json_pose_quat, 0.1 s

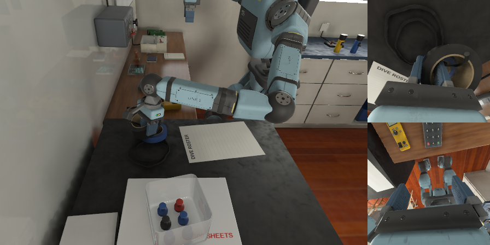R 432 35 345, 0 0 -100, 0 -100 0, 94. L 600 566 76, 11 8 -99, 60 -80 0, 28. Camera 534 1217 604, -7 -79 -61, -100 5 5
{"right": {"position": [0.432, 0.035, 0.345], "rotation": [0.000, -1.000, 0.000, 0.000], "gripper": 0.094}, "left": {"position": [0.600, 0.566, 0.076], "rotation": [0.020, -0.947, -0.315, -0.064], "gripper": 0.028}}

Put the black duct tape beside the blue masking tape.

{"right": {"position": [0.431, 0.035, 0.345]}, "left": {"position": [0.586, 0.558, 0.075], "rotation": [0.033, -0.960, -0.243, -0.134], "gripper": 0.000}}
